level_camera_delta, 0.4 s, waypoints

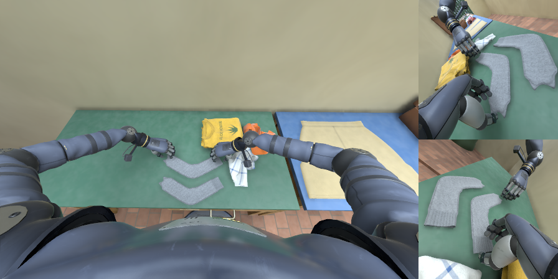R 58 684 299, -7 100 0, -100 -7 3, 34, tips 15 22 124, 21 71 126, 4 71 126, -13 72 122, -28 75 110. L -232 684 320, 7 100 0, -100 7 2, 34, tips 14 -22 124, 21 -71 125, 4 -72 125, -12 -72 122, -28 -74 109. Base. Head 3 58. Camera 1529, 0 85 53, 100 0 0

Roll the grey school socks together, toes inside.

R499518501500500500501t500500500i500500500l500500500 L501519501500500500501t500500500i500501500m500501500r500501500l500500500 B500500500 E499500
